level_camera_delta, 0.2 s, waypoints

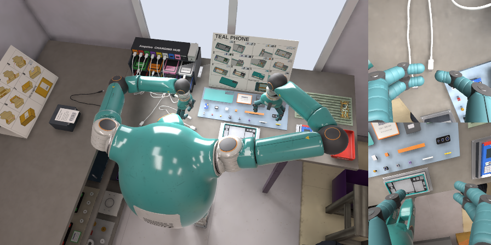R 270 1154 644, -1 100 -1, 92 0 -39, 85, tips 0 -51 146, 12 50 147, -12 50 147. L -104 1299 748, 1 100 -2, 62 1 78, 16, tips 0 17 130, 12 -16 130, -12 -16 130. Base. Camera 1348, -8 88 47, 100 9 0

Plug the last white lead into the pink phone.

R500500499500500500499t500500499i500500500m500500500 L503514499501501499501t500500500i500500500m500500500
